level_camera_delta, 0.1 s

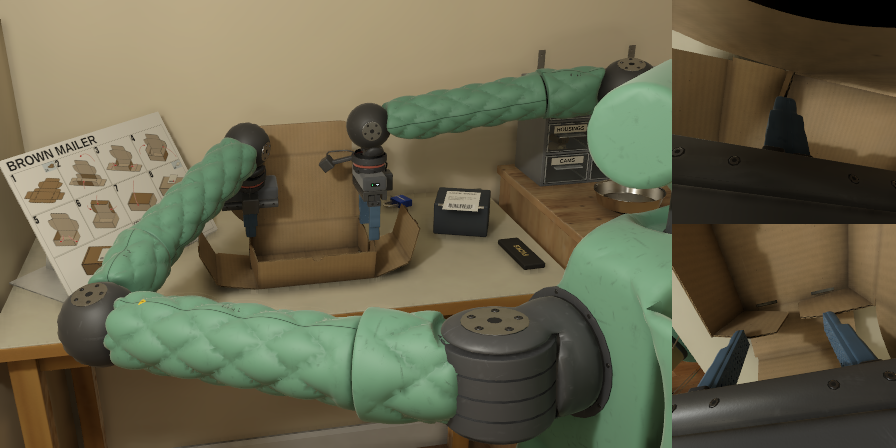R 55 609 1453, 0 100 -1, -18 1 98, 79. L -188 617 1463, -6 95 30, 99 0 17, 0. Camera 698, -1 38 92, 100 2 0

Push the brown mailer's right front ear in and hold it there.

R498513510501500500500 L500511502500500500501
